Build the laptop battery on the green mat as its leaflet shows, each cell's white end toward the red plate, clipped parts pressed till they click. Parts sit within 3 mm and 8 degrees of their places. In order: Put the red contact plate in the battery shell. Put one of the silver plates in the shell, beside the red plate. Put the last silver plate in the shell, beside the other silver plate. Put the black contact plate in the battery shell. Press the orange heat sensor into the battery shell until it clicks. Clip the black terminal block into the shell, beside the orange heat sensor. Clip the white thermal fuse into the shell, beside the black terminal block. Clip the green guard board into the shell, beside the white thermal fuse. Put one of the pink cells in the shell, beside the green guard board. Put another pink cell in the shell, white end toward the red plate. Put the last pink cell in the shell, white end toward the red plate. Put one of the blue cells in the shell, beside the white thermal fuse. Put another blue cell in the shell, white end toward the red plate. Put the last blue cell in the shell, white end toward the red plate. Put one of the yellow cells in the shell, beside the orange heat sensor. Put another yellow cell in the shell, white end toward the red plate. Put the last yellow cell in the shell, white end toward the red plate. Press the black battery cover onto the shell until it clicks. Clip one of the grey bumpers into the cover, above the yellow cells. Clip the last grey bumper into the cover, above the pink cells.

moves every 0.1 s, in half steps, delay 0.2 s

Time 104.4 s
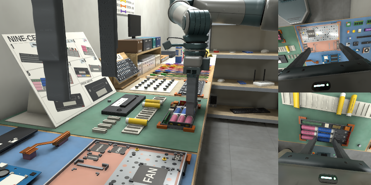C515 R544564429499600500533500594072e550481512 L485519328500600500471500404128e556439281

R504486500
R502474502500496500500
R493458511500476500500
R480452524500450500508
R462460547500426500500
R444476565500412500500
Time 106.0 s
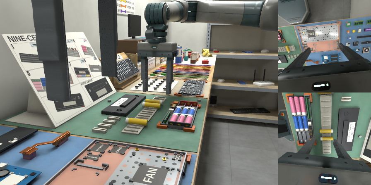C515 R518557457500600499410501544080e561482532 L485519328500600500471500404128e556440281

R502506500500498500500
hold
hold
hold
R502508500
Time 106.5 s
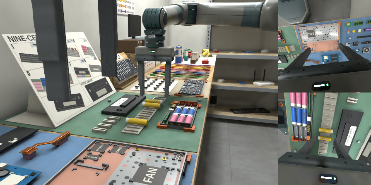C515 R517560459500600500405500533080e561484532 L485519328500600500471500404128e556440281

R502518500
R502522500
R502520502
hold
R504506502
hold
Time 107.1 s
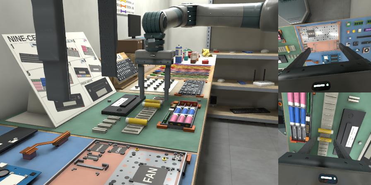C515 R517564459500600500405500533080e560486532 L485519328500600500471500404128e556440281

R502500500502500502477
R502498500
hold
hold
R502496500
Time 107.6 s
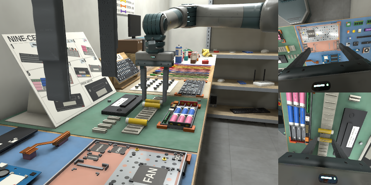C515 R517565459499600500406499533065e560486532 L485519328500600500471500404128e556440281

R502486500
R504474500498496500500
R506462501500474500500
R514456497500448500500
R535460487500420500500e502478500
